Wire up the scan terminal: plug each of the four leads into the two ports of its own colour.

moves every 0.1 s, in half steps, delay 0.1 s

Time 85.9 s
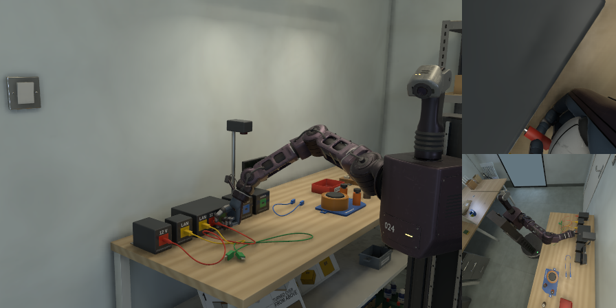C511 R488635618423536448523593530000t514530590i515548592m505538553r491536547l482535543e574563625

hold
R487494506
hold
hold
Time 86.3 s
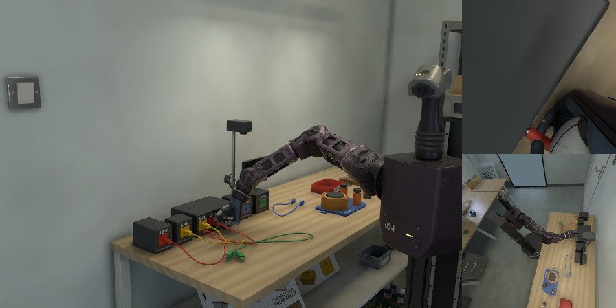C511 R488635618423536448523593529000t513530590i515548592m505538553r491536547l482535543e574564625

hold
R489494507
R487494508
R484494510
R482492510t505519488
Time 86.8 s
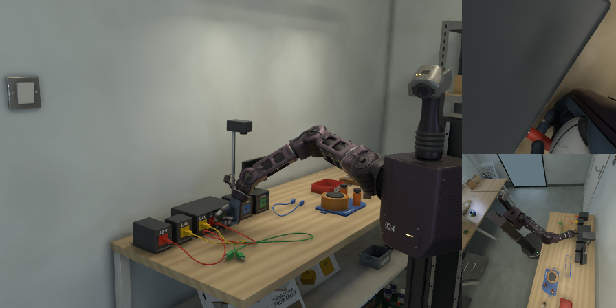C511 R487635619423536448524593529000t512530589i515548592m505538553r491536547l482535543e573564625

R482492510
hold
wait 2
R487492508
R486492510
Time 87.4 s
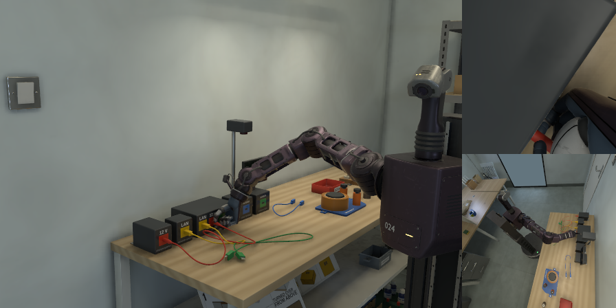C511 R486635619423536448524593529000t511531589i515548592m505538553r491536547l482535543e573564625

R484490512
R482490512
R482490510
hold
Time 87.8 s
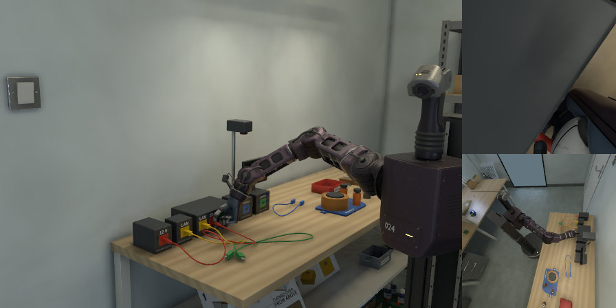C511 R486635620423536448524593529000t510531589i515549592m505538553r491536547l482535543e572565624

R487492506
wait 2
R492494503
R498496500
R500496498
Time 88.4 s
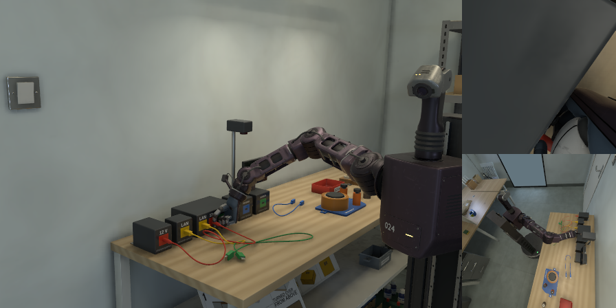C511 R486635620423536448523593529000t511531589i515549592m505538553r491536547l482535543e572565624

R501498496
R501498496
hold
hold
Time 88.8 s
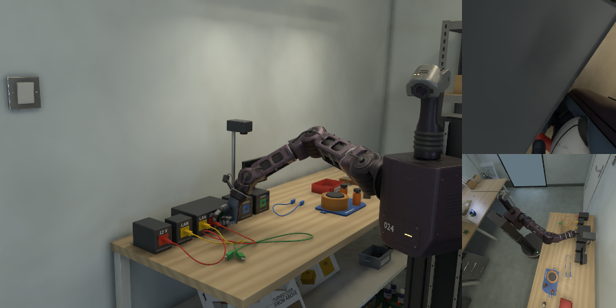C511 R486635620422536448523593530000t512531589i515548592m505538553r491536547l482535543e573564625

Rt504514492i504483489
Rt501505498i501494497
Rt500499500i500501500
Rt500497500i500503500
Rt500495500i499504499
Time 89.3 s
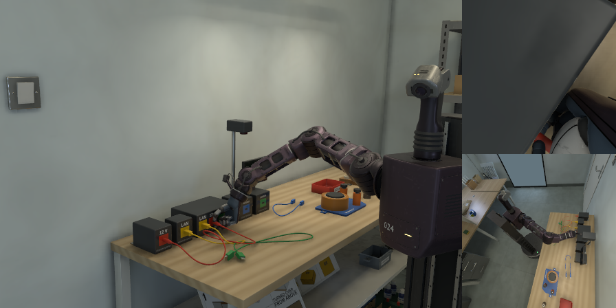C511 R486635620422536448523593530002t512530589i515550593m505538553r491536547l482535543e573564625

Rt501492502i499506499m500499504r500498502l500498502
Rt502496501m500500505r500497503l500499502
Ri500502500m500500505r500499505l500499504
R504498501m500500505r500500504
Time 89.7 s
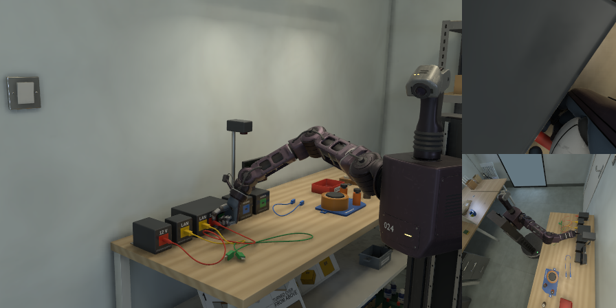C511 R486635620422536448523593530011t513523590i514556592m505537557r491534550l481534545e573564625

R515490508i500499500m500499504r500499503
R530476514r500499502l500500501
R548458505r500500502l500500501
R558444488m500500501l500500501
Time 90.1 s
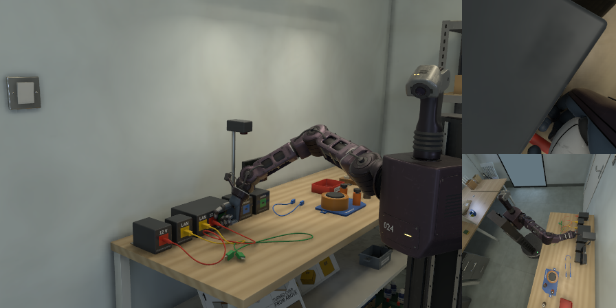C511 R490632622422536448523593530010t514524590i514556592m505536561r492533554l481534548e578560625

R563430468l501500501
R563424456r500500501
R563420450e571434484
R559426452l500500501
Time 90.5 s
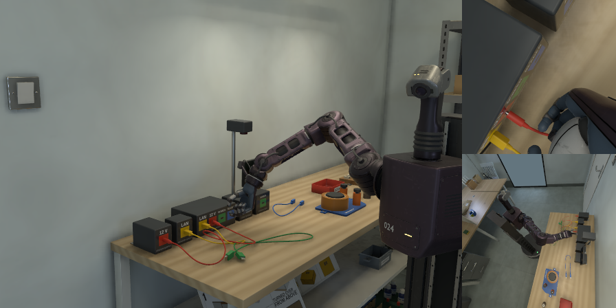C511 R502618616422536448523593530010t514524590i514556592m505536562r492534555l482534549e592546624

R539450467
Rl500499501
hold
hold
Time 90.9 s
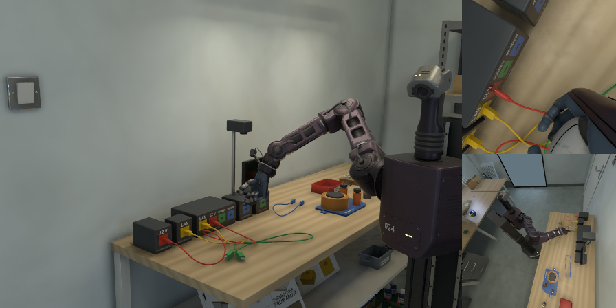C511 R509610611422536448523593530010t514524590i514556592m505536562r492533555l482533550e597541622

hold
R480528511i500499500
R462556527500502500500
R448576537500504500500
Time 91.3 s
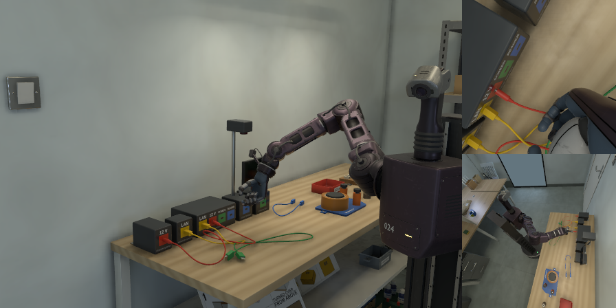C511 R507613613422536448523593530009t514524590i514555592m505536562r492533555l482533550e593545623

R447576535500504500500
R449570529500504500500
R453562522
R459546506
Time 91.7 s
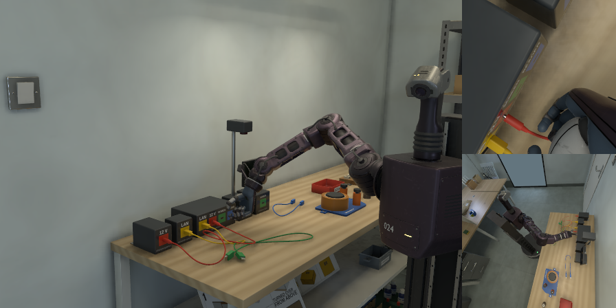C511 R496628620421535449523593528009t514524590i514555592m505536562r492533555l482533550e582557626

R465530493
R470518484
R476514483
R486508488500502498500
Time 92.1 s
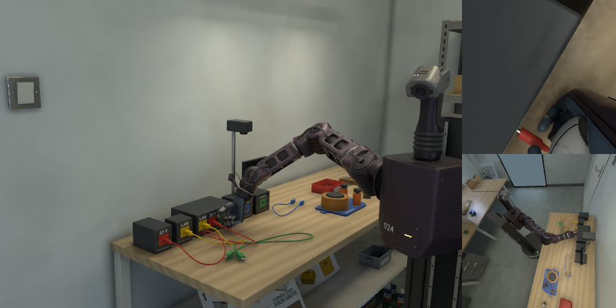C511 R489634619421535450523593529009t514524590i514555592m505536562r492533555l482533550e575562625

hold
hold
hold
Rt501504501i501495500
hold
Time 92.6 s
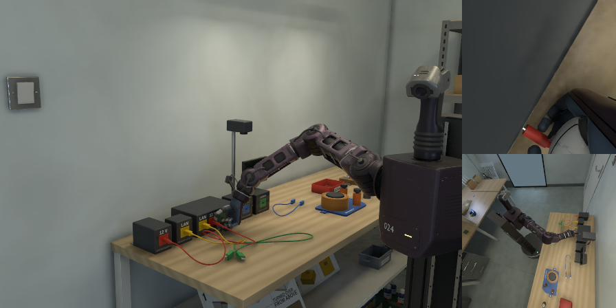C511 R488635618421536450524593528009t514524590i514555592m505536562r492533555l482533550e574562625

Ri501494500
Rt500502500
Rt500502499i500500499
Rt500500498i500496498
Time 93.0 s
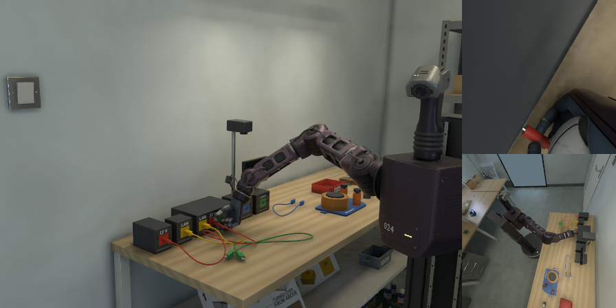C511 R488635618421536450525593528003t515528591i515550593m505536562r492533555l482533550e574562625

Rt501508495i502489494m500500498r500501498l500500498
Rt502514491i504483489m500500497r500500497l501500498
Rt502517490i504483488
Rt502518490i504482488m500500497r500500498l501501498
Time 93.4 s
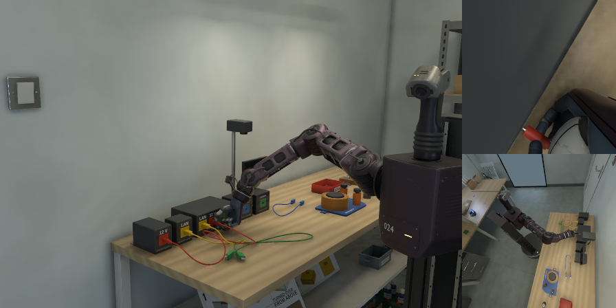C511 R488635618421536450525593528000t515529589i516547591m505536560r492534553l482533548e574562625

Rt502517491i504483489r500500498
Rm500500497r500500498l500500498
Rr500500498l500500498
hold
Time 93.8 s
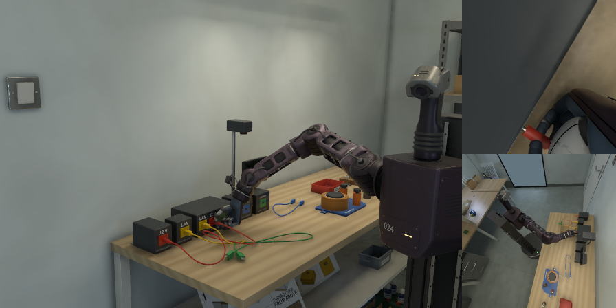C511 R488635618421536450525593528000t515529589i516547591m505537556r492534550l482533545e574562625

R498498500t502518489i504482487m500500498r500500498l500500498
R498498502
R495498503
R491498505i504481486m500501498r500501499l500501499
R489498505
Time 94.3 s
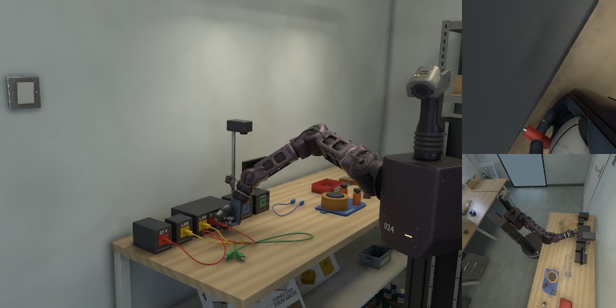C511 R488635618421536450525593528000t514530589i516547591m505537554r492534549l482533544e574563625

hold
hold
R491496507r500501499l500501499
R491494507
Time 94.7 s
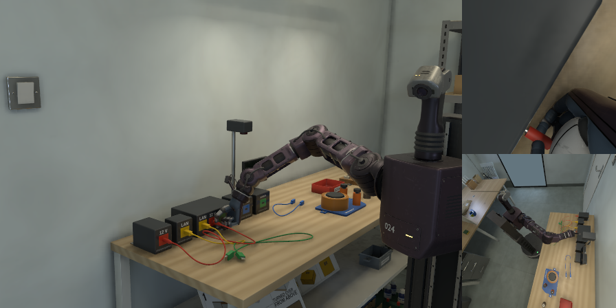C511 R488635618421536450525593528000t513530589i516547591m505538553r492534548l482534543e574563625

R487494508
R485494508
hold
hold
